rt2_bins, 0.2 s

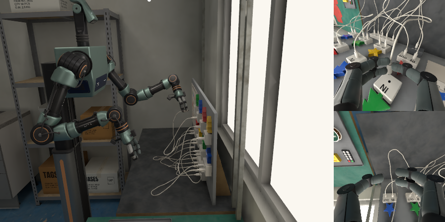R 332 -261 220, 37 0 -93, 0 100 0, 22, tips 0 -20 129, 12 19 131, -12 19 131. L 589 199 309, 26 -57 -78, -2 81 -59, 4, tips 0 13 130, 12 -6 131, -12 -11 132. Base. Camera 495 -1320 740, -1 96 -27, 100 0 -3

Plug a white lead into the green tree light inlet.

0 128 128 128 128 128 128 210 128 128 128 128 128 128 128 128 128 128 128 128 128 128 128 255 128 128 128 128 128 128 128 128 128 128 128 128
